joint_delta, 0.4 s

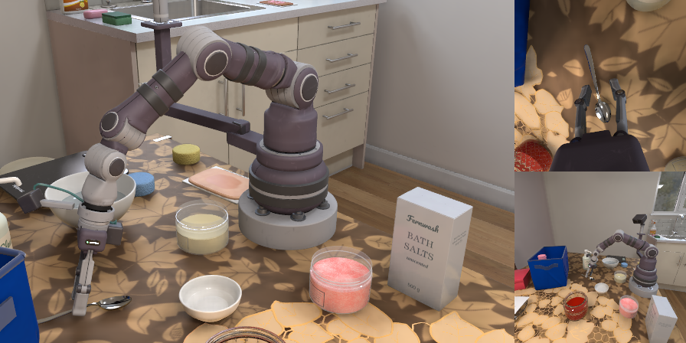R joints -3 61 -18 79 -17 22 -147, 375 -34 24, 31 -1 -95, -43 -89 -14, 33. Camera 645 576 492, -64 -65 -41, -71 70 1

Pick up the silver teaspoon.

R500511501496502492500500
